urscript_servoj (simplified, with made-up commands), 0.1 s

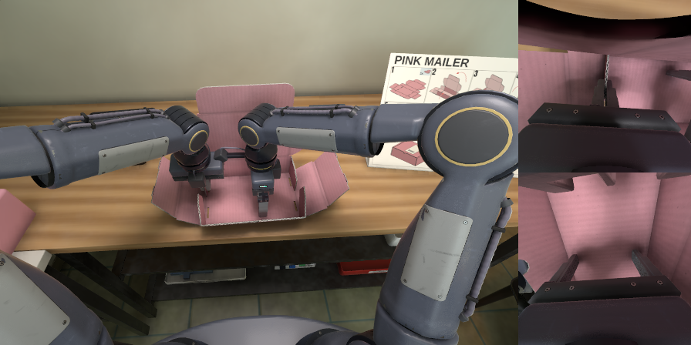R joints -12 36 25 95 -33 69 -41, 431 -28 15, 0 0 -100, 100 4 0, 100. L joints -13 21 13 105 -34 56 43, 452 111 38, 22 0 -98, 2 -100 0, 3. Torso joints 329. Base. Camera 47 -4 540, 66 -4 -75, -5 -100 0
right: servoj([-0.2179, 0.6206, 0.4359, 1.6570, -0.5788, 1.1961, -0.7127])
right: rq_move(23)
left: servoj([-0.2234, 0.3726, 0.2197, 1.8268, -0.5994, 0.9801, 0.7542])
left: rq_move(249)
set_torso([0.329])
set_base([0.000, 0.000, 0.0000])

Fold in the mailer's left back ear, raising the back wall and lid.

right: servoj([-0.2197, 0.5669, 0.4451, 1.6209, -0.5496, 1.2690, -0.7301])
right: rq_move(46)
left: servoj([-0.2201, 0.3809, 0.2183, 1.8254, -0.5975, 0.9789, 0.7504])
left: rq_move(246)
set_base([0.000, 0.000, -0.0003])
